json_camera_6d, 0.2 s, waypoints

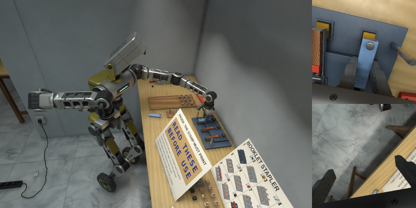R -215 145 897, -3 78 63, 53 -51 67, 110. L 362 114 1411, -4 78 62, -16 -62 77, 24. Base. Camera 1009, 4 -78 -63
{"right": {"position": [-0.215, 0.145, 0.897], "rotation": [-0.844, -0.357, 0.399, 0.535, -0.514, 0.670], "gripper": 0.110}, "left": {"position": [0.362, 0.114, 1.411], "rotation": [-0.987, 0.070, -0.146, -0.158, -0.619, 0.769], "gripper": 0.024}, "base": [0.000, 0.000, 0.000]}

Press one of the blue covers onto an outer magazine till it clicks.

{"right": {"position": [-0.214, 0.145, 0.898], "rotation": [-0.844, -0.358, 0.399, 0.535, -0.514, 0.671], "gripper": 0.110}, "left": {"position": [0.361, 0.124, 1.420], "rotation": [-0.987, 0.069, -0.146, -0.157, -0.620, 0.769], "gripper": 0.019}, "base": [0.000, 0.000, -0.001]}
